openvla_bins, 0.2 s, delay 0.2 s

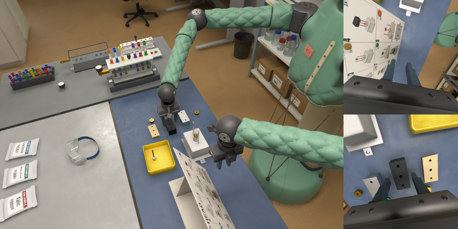R -11 38 1344, 6 68 73, -94 28 -18, 57. L 196 187 939, 6 68 73, 94 -28 18, 29. Camera 1863, -6 -68 -73

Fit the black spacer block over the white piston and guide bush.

128 130 131 128 128 128 132 128 128 128 128 128 128 66
